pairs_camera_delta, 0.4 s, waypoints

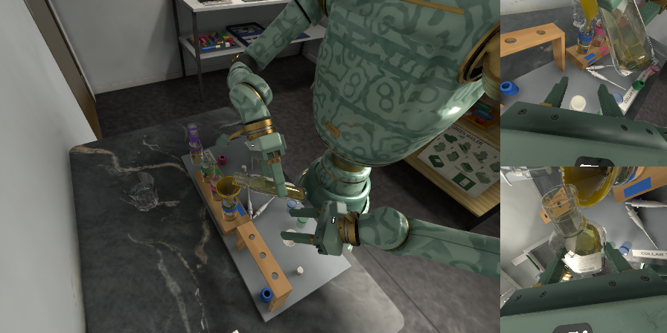R 57 48 560, 26 96 13, -22 -7 97, 72. L 97 137 590, -82 7 57, 39 -66 64, 56. Base. Camera 607, 6 -67 -74

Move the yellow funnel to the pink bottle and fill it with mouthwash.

R: position x=-18 y=-31 z=+7 rotation rx=+0.1 ry=-0.6 rz=+0.6 grip=-8 | L: position x=-7 y=-18 z=-17 rotation rx=+1.2 ry=+0.3 rz=-8.2 grip=+14 | base forward=+0 left=+0 turn_left=+0.0
